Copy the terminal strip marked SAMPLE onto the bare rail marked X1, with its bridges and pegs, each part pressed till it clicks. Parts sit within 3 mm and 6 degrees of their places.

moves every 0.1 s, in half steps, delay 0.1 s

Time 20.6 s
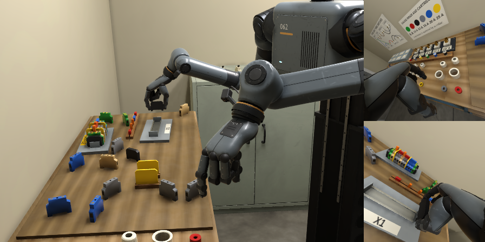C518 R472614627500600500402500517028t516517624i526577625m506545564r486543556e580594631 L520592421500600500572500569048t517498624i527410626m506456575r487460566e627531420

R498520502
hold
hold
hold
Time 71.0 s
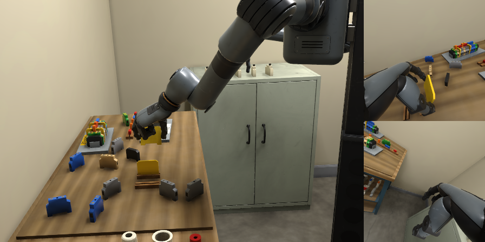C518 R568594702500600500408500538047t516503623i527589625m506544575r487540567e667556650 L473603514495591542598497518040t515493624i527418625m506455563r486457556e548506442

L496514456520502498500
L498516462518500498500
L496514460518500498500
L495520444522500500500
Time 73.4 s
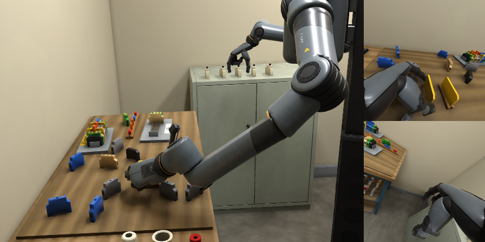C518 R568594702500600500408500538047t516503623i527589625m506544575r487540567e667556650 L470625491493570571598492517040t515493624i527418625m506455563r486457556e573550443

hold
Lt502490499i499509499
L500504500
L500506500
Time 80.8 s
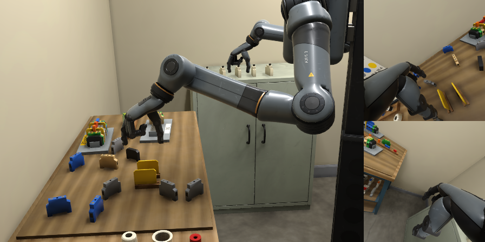C518 R568594702500600500408500538047t516503623i527589625m506544575r487540567e667556650 L472597492500600500599500515057t516503623i528404625m506456575r487460567e577569459

L498556502
L498562502
L498554500
L500538500
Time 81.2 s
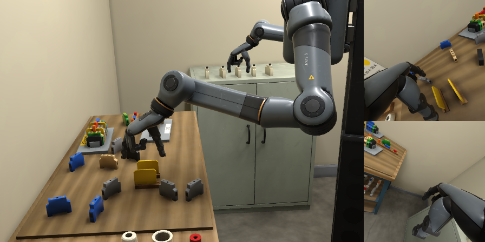C518 R568594702500600500408500538047t516503623i527589625m506544575r487540567e667556650 L471609493500600500599500515063t516508623i528400625m506456575r487460567e579571461

L500520500
hold
hold
hold
L500514498498500500500t500494500i499506500
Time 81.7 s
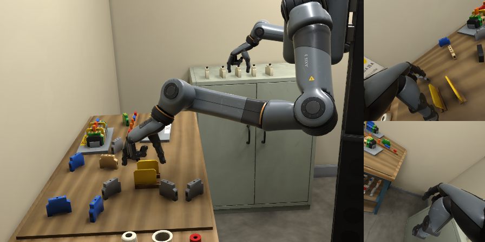C518 R568594702500600500408500538047t516503623i527589625m506544575r487540567e667556650 L471612493500600500599500515063t516508623i528400625m506456575r487460567e579572462

L500528498
L498534500498500500500t500495500
L498532500t500495500i499505500
L500528500t500494500i499505500
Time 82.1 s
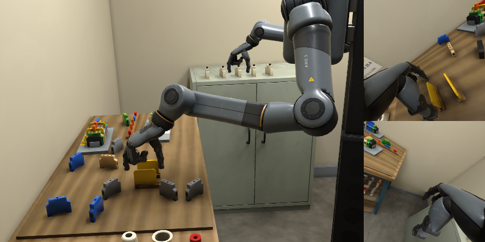C518 R568594702500600500408500538047t516503623i527589625m506544575r487540567e667556650 L471617492500600499599500515054t517502623i528406625m506456575r487460567e579573463

L502524500i499505500
L502514500t500495500i499505500
Lt500495500i499505500
Lt500495500i499505500
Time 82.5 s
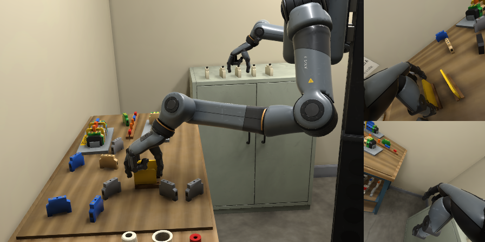C518 R568594702500600500408500538047t516503623i527589625m506544575r487540567e667556650 L471621493500600499599500515044t517495624i527413625m506456575r487460567e580573464

Lt500496500i499505500
Lt500501500i500501500
Lt501495500i500505500m500500499r500500499
Lt501490500i499510499m500500497r500500497
Lt501486500i499513499
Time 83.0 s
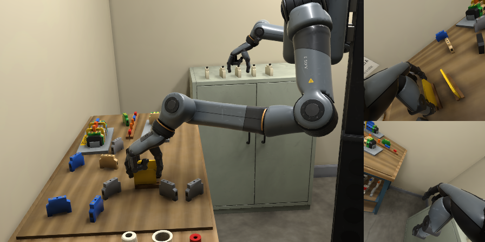C518 R568594702500600500408500538047t516503623i527589625m506544575r487540567e667556650 L471621493500600499599500515040t517493623i527417625m506456574r487460566e580573464

Lm500500497r500500497
Lt501486499i499513499m500500497r500500497
Lm500500497r500500497
Lm500500497r500500497
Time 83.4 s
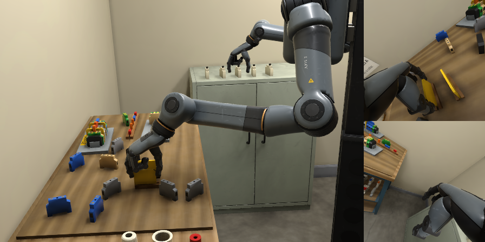C518 R568594702500600500408500538047t516503623i527589625m506544575r487540567e667556650 L471621493500600499599500515038t516492623i527417625m506456570r487460562e580573464

Lm500500497r500500497
hold
L498496500m500500497r500499498
L498476500
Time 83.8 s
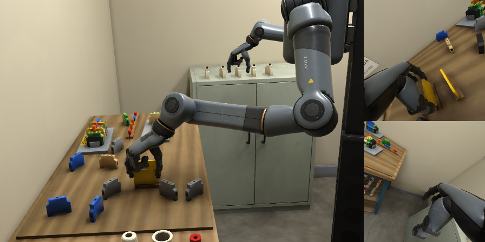C518 R568594702500600500408500538047t516503623i527589625m506544575r487540567e667556650 L471621492500600499599500515038t516492623i527417625m506456567r487460559e580573464

L500450504
L500428520i499514499m500499498r500499499e484490488
L500420544e472496496
L499432574e460506514
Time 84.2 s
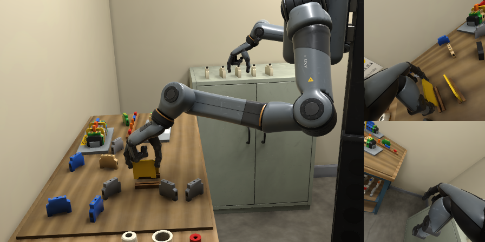C518 R568594702500600500408500538047t516503623i527589625m506544575r487540567e667556650 L471610495500600499599501515039t515491623i527417625m506455564r487458558e577572463

L501452596
L499464606
L499472610t503487500r500499499
L501480612502502498500
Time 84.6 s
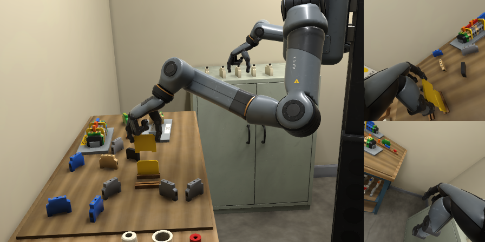C518 R568594702500600500408500538047t516503623i527589625m506544575r487540567e667556650 L471599519500600498599500515039t515492623i527417625m506455564r487458557e566576471

L501484612
L501486612502502500500
L499488612e447506563
L499490612500502500500
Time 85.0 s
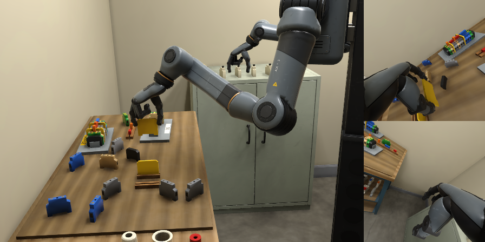C518 R568594702500600500408500538047t516503623i527589625m506544575r487540567e667556650 L471596540500600499599500514039t516492624i527418625m506455564r486457556e555578485

L499492612
L501496614502502500500
L501496614
L501498612
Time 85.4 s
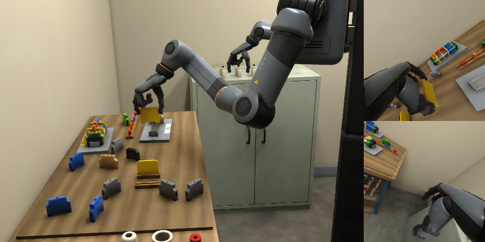C518 R568594702500600500408500538047t516503623i527589625m506544575r487540567e667556650 L471595564500600499599500513039t516492624i527418625m506455564r486457556e546578502

L501500612502502500500e467482578
L501502614e459472570
L501504612e445458559
L501508612502502500500e439448555
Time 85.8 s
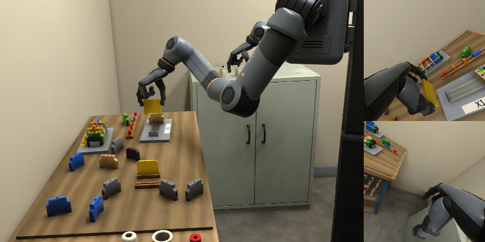C518 R568594702500600500408500538047t516503623i527589625m506544575r487540567e667556650 L471595588500600499599500512039t516492624i527418625m506455564r486457556e537572517

L499512608e441440557
L499518602e451438561
L499524590e469446564
L499532558e491470546
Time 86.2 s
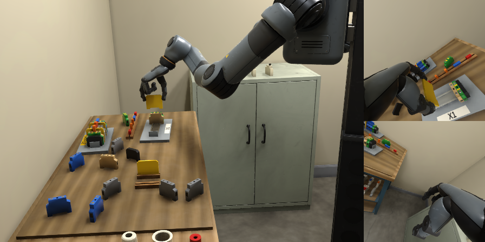C518 R568594702500600500408500538047t516503623i527589625m506544575r487540567e667556650 L471598611500600499599500511039t516492624i527418625m506455564r486457556e527559531

L500536526e504494522
L502526506
hold
hold
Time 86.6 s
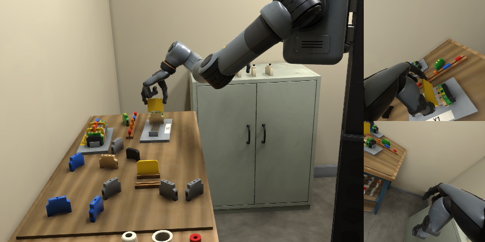C518 R568594702500600500408500538047t516503623i527589625m506544575r487540567e667556650 L471603617500600500599500511039t516492624i527418625m506455564r486457556e528558534

L500500498
hold
hold
L498518500498498500500
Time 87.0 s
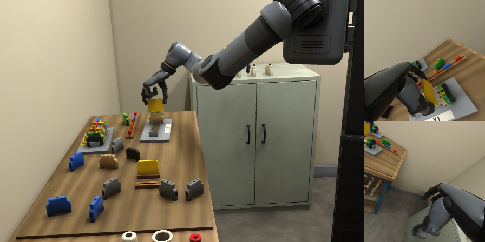C518 R568594702500600500408500538047t516503623i527589625m506544575r487540567e667556650 L471604617500600500599500511039t516492624i527418625m506455564r486457556e528559534

L498536502496496502500
L500544504
L500542506
L500536506
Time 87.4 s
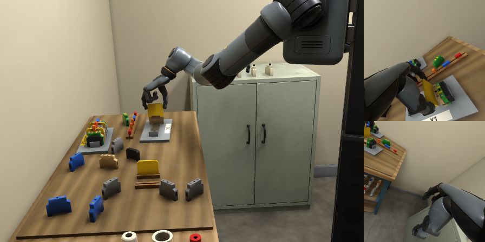C518 R568594702500600500408500538047t516503623i527589625m506544575r487540567e667556650 L471611617499600498599501513039t516492624i527418625m506455564r486457556e530559537

L500526504
L500520502
L500518500
L500512500
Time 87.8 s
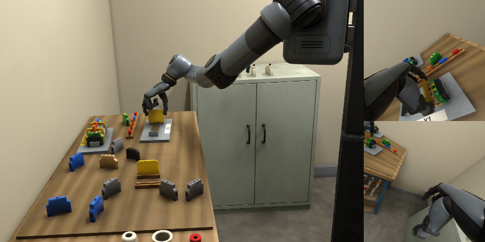C518 R568594702500600500408500538047t516503623i527589625m506544575r487540567e667556650 L471617618499600498599501513039t516492624i527418625m506455564r486457556e532560538

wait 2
L500500500t503489500i499510499
Lt501496500i500503500
L500498500t500501500i500499500
L500496500t500501500i500499500
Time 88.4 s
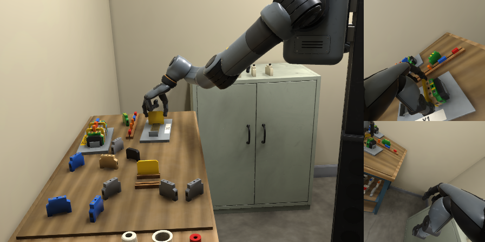C518 R568594702500600500408500538047t516503623i527589625m506544575r487540567e667556650 L471617618499600498599501513040t516492624i527417625m506455564r486457556e532560538

L500486500t500502500i500499500
L500472500t500502500i500498500
L500464500t501506500i501493500m500500502r500501502
L502464500m500501505r500501505
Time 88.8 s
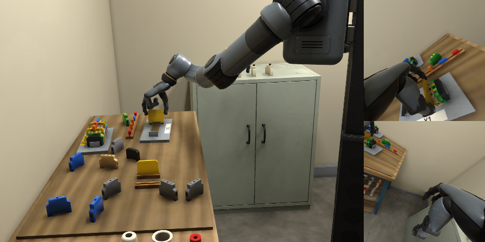C518 R568594702500600500408500538047t516503623i527589625m506544575r487540567e667556650 L471613618499600498599501513044t515495624i527415625m506455564r486457556e531559538

L514476500t501503500m500502507r500501505
L526490498m500501508r500501505
L528498498r500501505e502506490
L526498500m500499504r500501505e500504492
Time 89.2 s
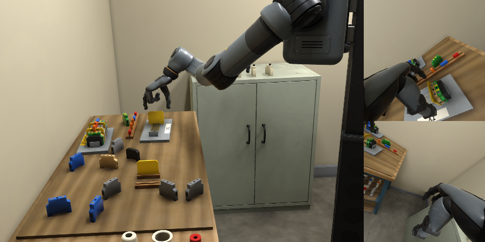C518 R568594702500600500408500538047t516503623i527589625m506544575r487540567e667556650 L475609618499600498599501513049t516499624i528409625m506457572r487459562e531560536

L526500500
L526502498
L526500500
L524500500
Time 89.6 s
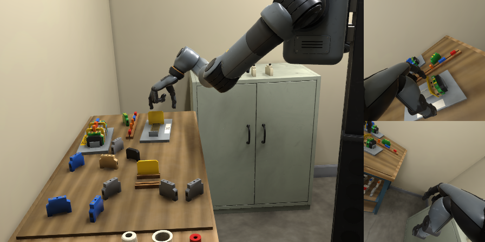C518 R568594702500600500408500538047t516503623i527589625m506544575r487540567e667556650 L480609618499600498599501513050t517499624i528409625m506456574r487459566e532562534

L516504500
L506510500
L500512500
L500512498
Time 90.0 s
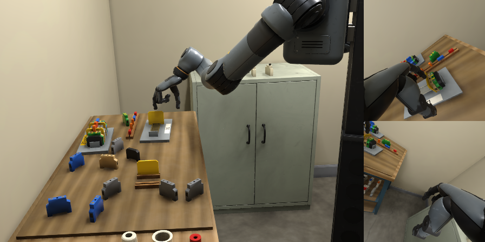C518 R568594702500600500408500538047t516503623i527589625m506544575r487540567e667556650 L483610618499600498599501513050t517499624i528409625m506456574r487459566e533563534

L502514498
L504516496
L504520496
L502524498i499505501
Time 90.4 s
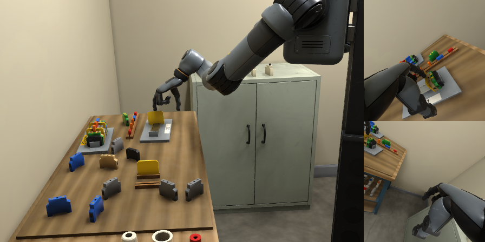C518 R568593702500600500408500538047t516503623i527589625m506544575r487540567e667556650 L483611618497600499599503513052t517499624i528404624m506456574r487459566e533564534

L502524498i499507501
Li499508501
Li499509501
Li499511501
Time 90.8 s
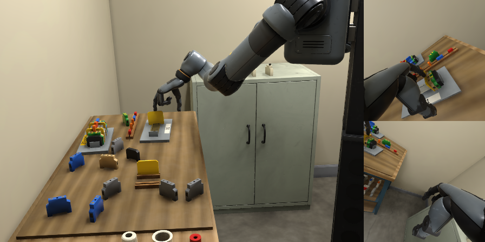C518 R568593701500600500408500538047t516503623i527589625m506544575r487540567e667556650 L484612618495600499599505513053t517499624i528403624m506456574r487459566e534564534

Li499511502
L500526496i499512502
L502530496i499512502
L502532496i499512501
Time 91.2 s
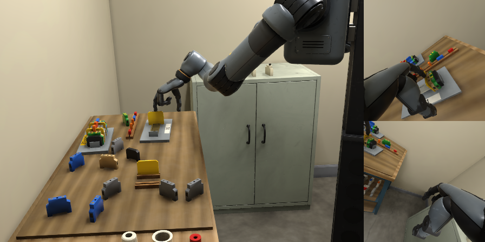C518 R568593701500600500408500538047t516503623i527589625m506544575r487540567e667556650 L483612618495600499599505513052t517499624i528405625m506456574r487459566e534564534

Li498513501
Li498515501
hold
L500528498t501503500i499513501
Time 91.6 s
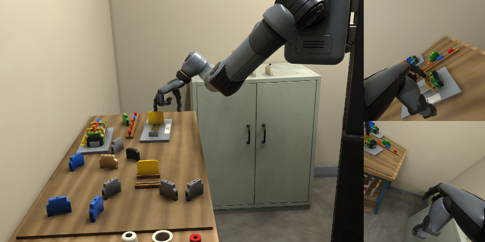C518 R568593701500600500408499538047t516503623i527589625m506544575r487540567e667556650 L483612618493600500599507513052t517499624i528405625m506456574r487459566e534564534

L500516498
L500500494t500502500
L502480484498506488500i499513502
L506462470498514492500
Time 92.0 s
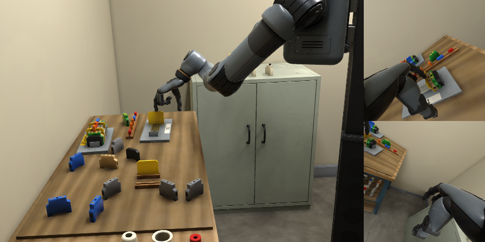C518 R568594702500600500408500538047t516503623i527589625m506544575r487540567e667556650 L484611617497600499599503511049t517501624i527415626m506456574r487459566e533565532

L509460448500524496500i500498500e479508426
L511474428500534498500i501491499
L511486420500538498500i501490499
L511490422500538498500i501493499
